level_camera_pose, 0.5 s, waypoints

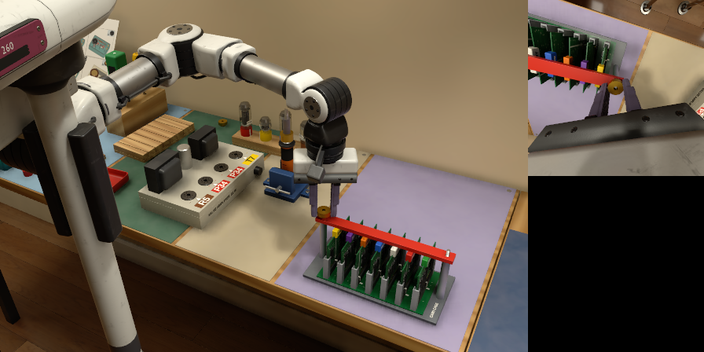R 87 625 826, 0 100 0, -100 0 4, 25. Base. Camera 751, -2 55 83, 100 4 0
R522656457500600500400500504025 B500500500

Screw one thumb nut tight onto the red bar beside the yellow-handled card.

R522656456500600500471500596000
